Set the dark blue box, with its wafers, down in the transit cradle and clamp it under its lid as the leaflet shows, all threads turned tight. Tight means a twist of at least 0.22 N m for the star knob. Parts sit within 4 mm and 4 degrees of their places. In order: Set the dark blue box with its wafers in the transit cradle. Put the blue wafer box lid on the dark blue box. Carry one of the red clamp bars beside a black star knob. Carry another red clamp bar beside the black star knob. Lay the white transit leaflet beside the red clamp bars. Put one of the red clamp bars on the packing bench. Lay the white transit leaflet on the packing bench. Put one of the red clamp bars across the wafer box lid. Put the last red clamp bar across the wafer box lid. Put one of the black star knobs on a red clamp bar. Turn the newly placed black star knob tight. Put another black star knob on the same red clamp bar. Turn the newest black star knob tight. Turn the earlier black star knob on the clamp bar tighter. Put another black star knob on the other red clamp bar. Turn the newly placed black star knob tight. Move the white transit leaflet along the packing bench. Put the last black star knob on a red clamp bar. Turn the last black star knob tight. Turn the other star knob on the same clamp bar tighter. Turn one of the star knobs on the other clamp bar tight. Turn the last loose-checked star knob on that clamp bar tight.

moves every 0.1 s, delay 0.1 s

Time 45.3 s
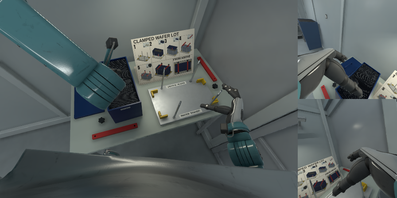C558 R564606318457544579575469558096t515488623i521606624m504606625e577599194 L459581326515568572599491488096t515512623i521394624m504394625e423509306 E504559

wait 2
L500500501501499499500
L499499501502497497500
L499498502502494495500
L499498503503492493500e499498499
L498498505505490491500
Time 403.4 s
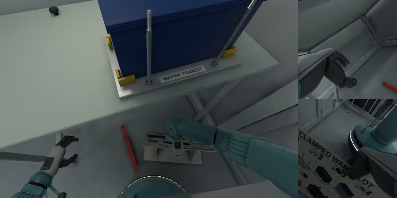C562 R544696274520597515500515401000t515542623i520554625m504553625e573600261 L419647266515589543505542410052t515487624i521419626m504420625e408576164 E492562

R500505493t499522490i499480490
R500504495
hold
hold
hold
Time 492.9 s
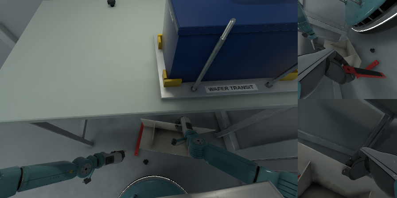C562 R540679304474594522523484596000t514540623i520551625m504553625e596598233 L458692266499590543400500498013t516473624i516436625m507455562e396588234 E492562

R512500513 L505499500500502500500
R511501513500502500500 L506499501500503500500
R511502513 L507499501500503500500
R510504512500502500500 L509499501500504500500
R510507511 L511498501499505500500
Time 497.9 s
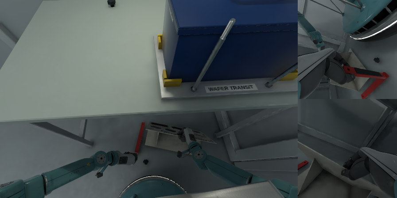C562 R547697293472594522519483597000t515537624i522549625m503552624e590601229 L475696265511591539402504519013t516473624i516436625m507455562e409598226 E492562

R499504497 L500502500
R499504497 L500503500
R499503497 L500504499
R499503496 L499504499
R499503496 L499504499
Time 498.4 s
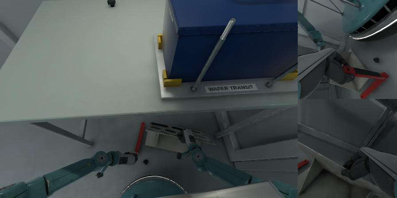C562 R546697292473594522519483597000t515537624i522549625m503553624e589601228 L476697264511591540402504519013t515473624i516436625m507455562e411599225 E492562

R499502496498499500500 L499504500
L499504500
hold
Lt504483495
hold
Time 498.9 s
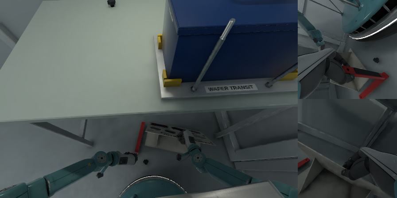C562 R546698291473594522518483597000t515537624i522549625m503553624e589601227 L476698264512591540402504519012t514473624i516435625m507455562e411599224 E492562

hold
R498500500 L499503500
R497500501 L499502500
R496500502
R495500504
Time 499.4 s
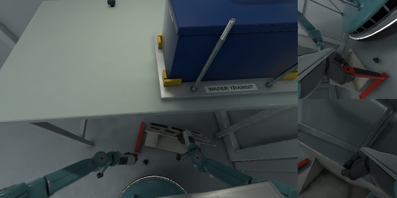C562 R545697291473594522519483597000t515537624i522550625m503553624e589601227 L476698264511591540402504519012t515473624i516436625m507455562e411599225 E492562

R494500506
R494501507
R494502507
R494502507t503530486i497482491m501493497
R494502507
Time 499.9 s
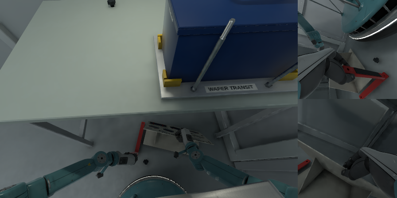C562 R543697293473594521519483597000t515537624i522549625m503552624e588602228 L476698265511591540402504519012t515473624i516436625m507455562e411599225 E492562

R494502507
R495502506
R495503506
R496503505
R497502505
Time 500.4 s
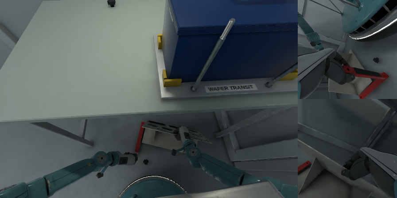C562 R540697296473594521519483597000t515537624i521550625m504552624e585603230 L476698265511591540402504519012t515473624i516436625m507455562e411599225 E492562

hold
hold
R499503501
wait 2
R499503500
R499502498
R499502496
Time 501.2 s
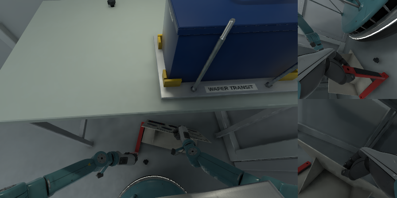C562 R540697296473594521518483597000t515537624i521550625m504552624e585603230 L476698264511591540402504519012t515473624i516436625m507455562e411599225 E492562

R499502496
R499501496
R499501497
hold
hold
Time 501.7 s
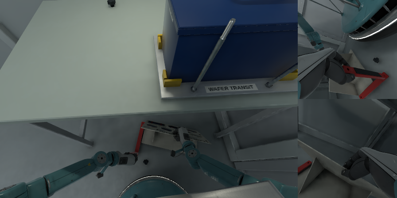C562 R539697294473594522518483597000t515537624i521550625m504552625e585603229 L476698264511591540402504519012t515473624i516436625m507455562e411599225 E492562

R499501500
R497501500
R495501500
R494501501
R494501501
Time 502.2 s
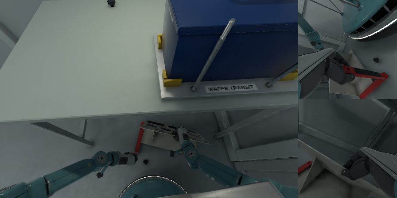C562 R538697294473594522519483597000t515537624i521550625m504552624e584603229 L476698264511591540402504519012t515473624i516436625m507455562e411599225 E492562

R493501501
R492501501
R492501502
R492502502
R493502501
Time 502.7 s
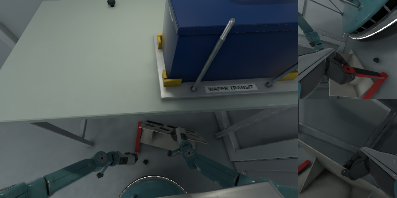C562 R536697295473594522519483597000t515537624i521550625m504552624e582604229 L476698264511591540402504519012t516472624i516435625m507455562e411599225 E492562

hold
hold
hold
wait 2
R499501499
R499501497
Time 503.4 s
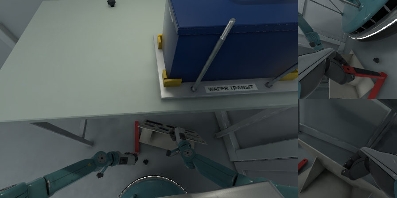C562 R534697295473594522519483597000t515537624i521550625m504552624e581604229 L476698264512591540402504519012t516472624i516435625m507455562e411599224 E492562

R500501496
R501501496
R501501497
hold
hold
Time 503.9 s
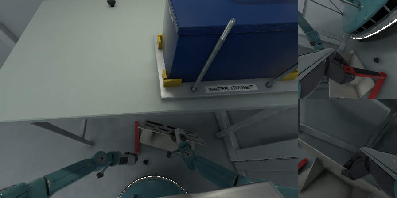C562 R534697293473594522519483597000t515538624i521550625m504552624e582604228 L476698264512591540402504519012t516472624i516435625m507455562e411599224 E492562

hold
R502501500e504499504
R505501500e506499504
R508500501
R511501503
R514502505
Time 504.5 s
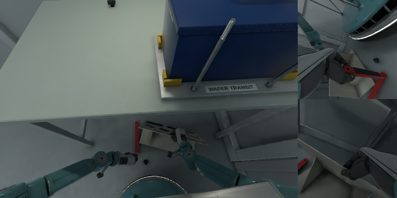C562 R536697293473594521519483597000t515538624i521550625m504552624e583603229 L476698264512591539402504519012t516472624i516435625m507455562e411599224 E492562

R516502506
R516503506
R515503506
R511503505
R506503504
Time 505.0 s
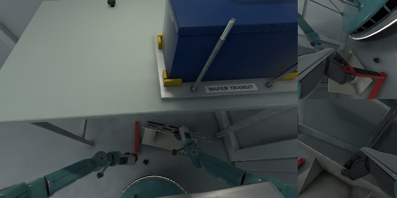C562 R542696296472594521518484597000t515537624i521549625m504552624e587602230 L476698264512591540402504519012t516472624i516435625m507455562e411599225 E492562

R501503507t502530486m501494497
R497504510
R494504512t504530486i498481490m501493496
R491505513
R490505514
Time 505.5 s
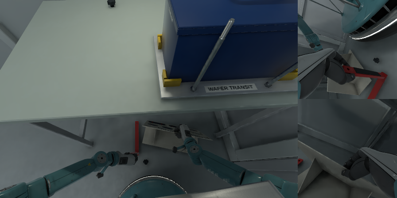C562 R541696299472594521518484597000t515537624i521549625m505551624e585603233 L476698264512591540402504519012t516472624i516435625m507455562e411599225 E492562

R491504513
R492504511
R494504509
R496504504
R497504500
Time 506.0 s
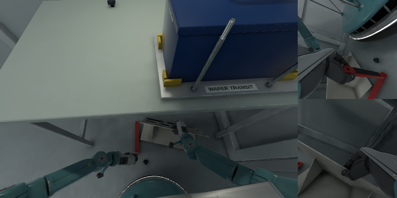C562 R537696304472594521518484597000t515537624i520549625m505551623e582604235 L476698264512591540402504519012t516472624i516435625m507455562e411599225 E492562

R496504498
R496503497
R496502496
R496502495
Lt501483495
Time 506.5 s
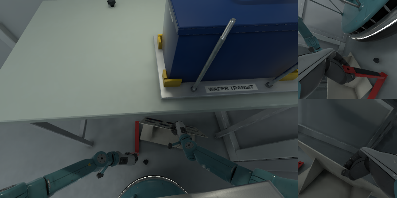C562 R536697302473594521519483597000t515537624i520549625m505552624e581604234 L476698264512591540402504519012t516472624i516435625m507455562e411599224 E492562

hold
hold
R500502500t502516494i499490495m500496498
Rt500499500i500499500m500499500
Ri500501500m500501500
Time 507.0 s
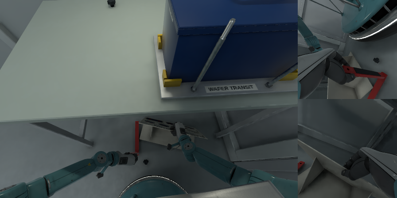C562 R535697302473594521519483597000t515537624i520550625m505552624e581604234 L476698264512591540402504519012t516472624i516435625m507455562e411599225 E492562

Rt500499500i501502500m500502500
Rt500500499i500504500m500503500
Rt500499499i500503500m500504500
Rt501495500i500511500m500507501
Rt501494500i500509500m500507501
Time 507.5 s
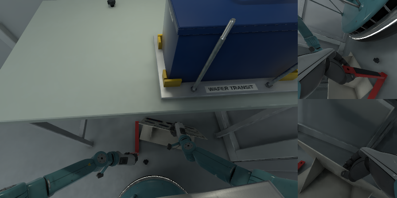C562 R535697301473594520518484597009t515532624i520555625m505556624e581604234 L476698264512591539402504519012t516472624i516435625m507455562e411599224 E492562

Ri501507500
hold
R500500499501500500500
R500501498502501500500m500501500
R499502496503501499500
